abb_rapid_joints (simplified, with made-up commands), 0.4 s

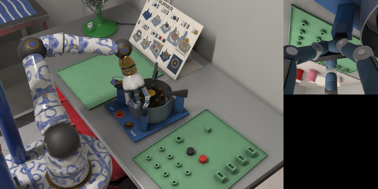R joints -86 63 -87 114 42 67 -19, 430 94 157, 3 -42 -91, 100 4 2, 5, tips 0 -10 145, 7 -1 145, -12 8 146. Torso joints 582. Base. Camera -149 -734 1175, 42 59 -69, 82 -58 0
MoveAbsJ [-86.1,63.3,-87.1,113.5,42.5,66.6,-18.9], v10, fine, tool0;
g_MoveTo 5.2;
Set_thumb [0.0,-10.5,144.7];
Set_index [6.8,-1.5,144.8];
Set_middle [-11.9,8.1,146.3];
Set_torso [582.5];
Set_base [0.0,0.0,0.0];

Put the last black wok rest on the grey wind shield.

MoveAbsJ [-75.0,62.1,-81.8,104.1,40.5,76.9,-22.7], v150, fine, tool0;
g_MoveTo 0.0;
Set_thumb [0.0,-0.1,138.8];
Set_index [-10.4,-6.3,133.6];
Set_middle [5.2,-5.1,135.0];
Set_base [0.0,-0.2,0.0];
